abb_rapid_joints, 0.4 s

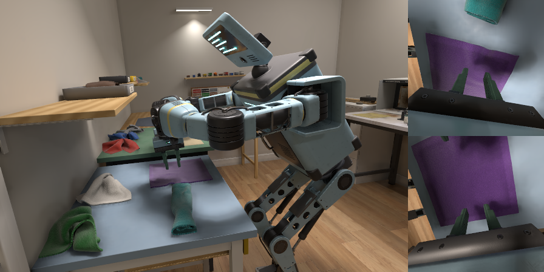R joints 111 29 -76 92 -90 90 -28, 535 -89 824, -9 22 -97, 100 0 -9, 36. L joints 118 23 -85 88 93 -90 -25, 536 66 825, -9 -11 -99, 100 0 -10, 36. Torso joints 310. Base. Camera 566 949 1162, -17 -95 -25, -98 19 -5
T_ROB_R: MoveAbsJ [111.2,28.7,-75.8,91.7,-89.8,89.9,-27.5], vmax, fine, tool0;
T_ROB_R: g_MoveTo 35.9;
T_ROB_L: MoveAbsJ [118.2,22.6,-84.8,87.7,92.6,-89.8,-24.7], vmax, fine, tool0;
T_ROB_L: g_MoveTo 36.3;
Set_torso [309.9];
Set_base [0.0,0.0,0.0];

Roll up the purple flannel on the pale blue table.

T_ROB_R: MoveAbsJ [109.9,33.1,-75.8,103.8,-92.1,88.4,-20.5], vmax, fine, tool0;
T_ROB_R: g_MoveTo 39.9;
T_ROB_L: MoveAbsJ [117.5,26.2,-84.8,100.1,89.5,-88.3,-16.2], vmax, fine, tool0;
T_ROB_L: g_MoveTo 40.3;
